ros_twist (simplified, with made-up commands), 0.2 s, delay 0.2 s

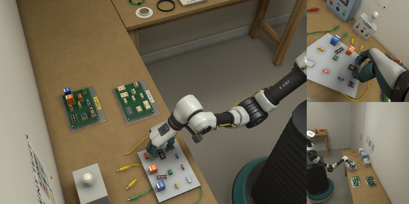R 605 -318 47, 0 0 -100, 98 -19 0, 30, tips 15 24 124, 23 69 125, 6 69 125, -10 40 66, -21 39 59. Base. Camera 953 172 1140, -33 -51 -80, -84 55 -1

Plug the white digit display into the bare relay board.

twist: {linear: {x: -0.001, y: 0.001, z: -0.020}, angular: {x: 0.00, y: 0.00, z: 0.00}}
gripper: {position: 0.030}
thumb: {thumb_x: 0.000, thumb_y: 0.000, thumb_z: 0.000}
index: {index_x: 0.000, index_y: 0.000, index_z: 0.000}
middle: {middle_x: 0.000, middle_y: 0.000, middle_z: 0.000}
ring: {ring_x: 0.000, ring_y: 0.000, ring_z: 0.000}
little: {little_x: 0.000, little_y: 0.000, little_z: 0.000}
cmd_vel: {linear: {x: 0.000, y: 0.000}, angular: {z: 0.00}}
